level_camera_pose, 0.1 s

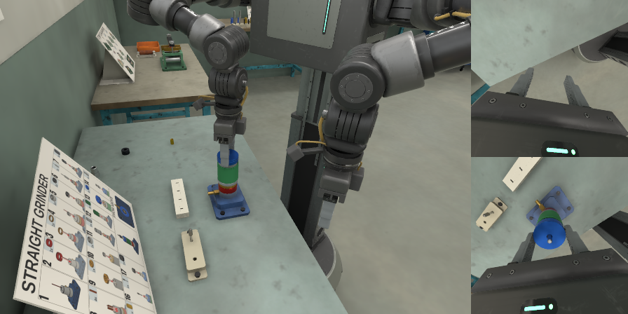R -13 442 671, 0 100 0, 21 0 98, 58. L 198 426 445, 0 100 0, 39 0 92, 62. Base. Camera 607, 1 55 83, 100 -2 0
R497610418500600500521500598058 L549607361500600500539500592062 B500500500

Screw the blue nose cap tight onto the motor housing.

R497611418500600500566500575050 L550607361
